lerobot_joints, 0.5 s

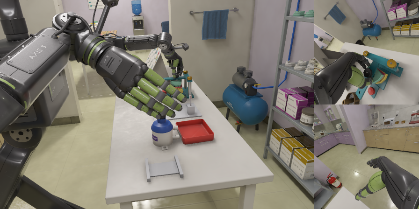R joints 93 80 -62 142 55 -106 141, 418 -344 328, 73 18 -66, 24 -97 0, 96, tips 15 -12 123, 21 106 124, 4 106 125, -13 107 122, -28 104 102. L joints 80 52 -77 79 46 -87 80, 593 427 119, -1 1 -100, -58 -82 0, 36, tips 15 -21 125, 26 -72 125, 7 -72 125, -10 -40 66, -21 -39 59. Torso joints 435. Base. Camera 355 -784 497, 9 91 -41, 99 -13 -6
{"right_j1.pos": 92.8, "right_j2.pos": 79.5, "right_j3.pos": -61.5, "right_j4.pos": 142.2, "right_j5.pos": 54.5, "right_j6.pos": -105.8, "right_j7.pos": 140.7, "right_grip.pos": 100, "right_thumb_x.pos": 15.0, "right_thumb_y.pos": -12.0, "right_thumb_z.pos": 123.1, "right_index_x.pos": 21.1, "right_index_y.pos": 105.7, "right_index_z.pos": 124.2, "right_middle_x.pos": 4.0, "right_middle_y.pos": 106.4, "right_middle_z.pos": 125.3, "right_ring_x.pos": -12.5, "right_ring_y.pos": 106.7, "right_ring_z.pos": 121.6, "right_little_x.pos": -28.1, "right_little_y.pos": 104.4, "right_little_z.pos": 102.2, "left_j1.pos": 79.9, "left_j2.pos": 52.1, "left_j3.pos": -77.3, "left_j4.pos": 78.5, "left_j5.pos": 46.4, "left_j6.pos": -87.4, "left_j7.pos": 79.7, "left_grip.pos": 37, "left_thumb_x.pos": 14.8, "left_thumb_y.pos": -21.3, "left_thumb_z.pos": 124.5, "left_index_x.pos": 25.8, "left_index_y.pos": -71.6, "left_index_z.pos": 125.4, "left_middle_x.pos": 6.6, "left_middle_y.pos": -72.4, "left_middle_z.pos": 125.4, "left_ring_x.pos": -10.1, "left_ring_y.pos": -39.9, "left_ring_z.pos": 65.7, "left_little_x.pos": -21.1, "left_little_y.pos": -39.4, "left_little_z.pos": 59.2, "t1.pos": 434.9, "forward.pos": 0.0, "left.pos": 0.0, "turn_left.pos": 0.0}

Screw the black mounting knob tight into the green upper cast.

{"right_j1.pos": 92.9, "right_j2.pos": 79.6, "right_j3.pos": -61.5, "right_j4.pos": 142.3, "right_j5.pos": 54.6, "right_j6.pos": -105.9, "right_j7.pos": 140.7, "right_grip.pos": 100, "right_thumb_x.pos": 14.9, "right_thumb_y.pos": -12.0, "right_thumb_z.pos": 123.1, "right_index_x.pos": 21.1, "right_index_y.pos": 105.6, "right_index_z.pos": 124.2, "right_middle_x.pos": 3.9, "right_middle_y.pos": 106.3, "right_middle_z.pos": 125.3, "right_ring_x.pos": -12.6, "right_ring_y.pos": 106.7, "right_ring_z.pos": 121.6, "right_little_x.pos": -28.2, "right_little_y.pos": 104.3, "right_little_z.pos": 102.2, "left_j1.pos": 79.7, "left_j2.pos": 52.9, "left_j3.pos": -77.2, "left_j4.pos": 79.2, "left_j5.pos": 46.4, "left_j6.pos": -87.2, "left_j7.pos": 79.8, "left_grip.pos": 12, "left_thumb_x.pos": 15.1, "left_thumb_y.pos": -28.8, "left_thumb_z.pos": 123.8, "left_index_x.pos": 23.5, "left_index_y.pos": -64.0, "left_index_z.pos": 125.3, "left_middle_x.pos": 6.2, "left_middle_y.pos": -63.0, "left_middle_z.pos": 125.5, "left_ring_x.pos": -10.2, "left_ring_y.pos": -40.2, "left_ring_z.pos": 65.7, "left_little_x.pos": -20.8, "left_little_y.pos": -39.4, "left_little_z.pos": 58.8, "t1.pos": 434.9, "forward.pos": 0.1, "left.pos": -0.1, "turn_left.pos": 0.0}
